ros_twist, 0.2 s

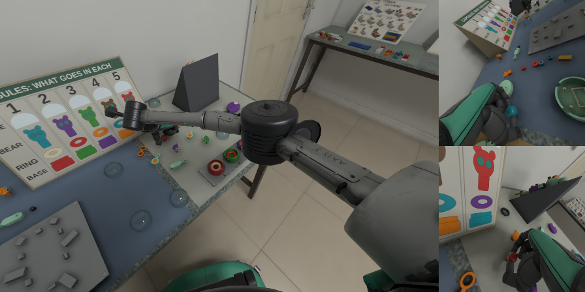R 609 61 14, 1 1 -100, 86 -50 0, 10, tips 17 28 106, 18 63 108, 6 44 74, -10 40 66, -21 39 59. L 248 653 13, 1 1 -100, -91 42 0, 11, tips 17 -27 106, 18 -63 108, 6 -44 73, -10 -40 65, -22 -39 59. Base. Head -14 42. Camera 136 -20 488, 63 -18 -76, -24 -97 3

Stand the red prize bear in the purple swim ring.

right_twist: {linear: {x: -0.001, y: -0.004, z: 0.010}, angular: {x: 0.00, y: 0.00, z: 0.00}}
right_gripper: {position: 0.006}
right_thumb: {thumb_x: 0.001, thumb_y: 0.005, thumb_z: -0.003}
right_index: {index_x: -0.001, index_y: -0.006, index_z: -0.008}
right_middle: {middle_x: 0.000, middle_y: 0.000, middle_z: -0.010}
right_ring: {ring_x: 0.000, ring_y: 0.000, ring_z: -0.010}
right_little: {little_x: 0.003, little_y: 0.000, little_z: -0.018}
left_twist: {linear: {x: 0.000, y: 0.000, z: 0.009}, angular: {x: 0.00, y: 0.00, z: 0.00}}
left_gripper: {position: 0.000}
left_thumb: {thumb_x: -0.004, thumb_y: -0.011, thumb_z: 0.002}
left_index: {index_x: 0.000, index_y: 0.010, index_z: -0.002}
left_middle: {middle_x: 0.000, middle_y: 0.000, middle_z: 0.000}
left_ring: {ring_x: 0.000, ring_y: 0.000, ring_z: -0.005}
left_little: {little_x: 0.000, little_y: 0.000, little_z: 0.000}
cmd_vel: {linear: {x: 0.000, y: 0.000}, angular: {z: 0.00}}
head: {pan: 0.00, tilt: 0.00}
